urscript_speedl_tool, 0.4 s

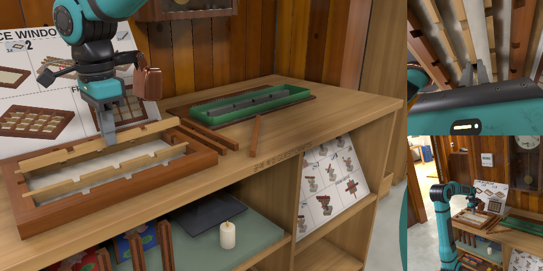R -199 242 580, 1 100 1, -58 0 81, 11. Camera 307, -2 39 92, 100 4 0

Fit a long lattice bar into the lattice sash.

speedl(in_tool([0.009, -0.004, 0.018, 0.00, -0.01, 0.00]), a=5)
rq_move(255)
